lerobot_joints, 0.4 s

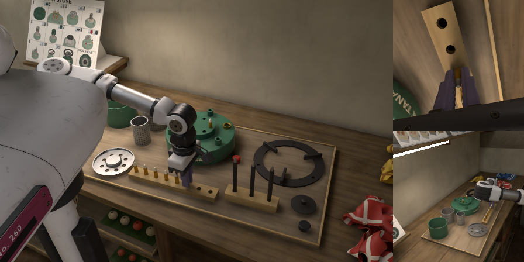R joints -30 106 95 131 81 76 4, 537 -209 50, 0 0 -100, -97 22 0, 10. Torso joints 560. Base. Camera -163 -446 779, 77 22 -60, 23 -97 -5
{"j1.pos": -29.9, "j2.pos": 105.7, "j3.pos": 95.0, "j4.pos": 130.8, "j5.pos": 80.8, "j6.pos": 76.2, "j7.pos": 4.0, "grip.pos": 9, "t1.pos": 560.1, "forward.pos": 0.0, "left.pos": 0.0, "turn_left.pos": 0.0}

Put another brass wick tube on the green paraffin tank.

{"j1.pos": -31.4, "j2.pos": 107.8, "j3.pos": 90.1, "j4.pos": 129.2, "j5.pos": 75.9, "j6.pos": 78.8, "j7.pos": 6.1, "grip.pos": 0, "t1.pos": 560.1, "forward.pos": -0.1, "left.pos": 0.1, "turn_left.pos": 0.0}
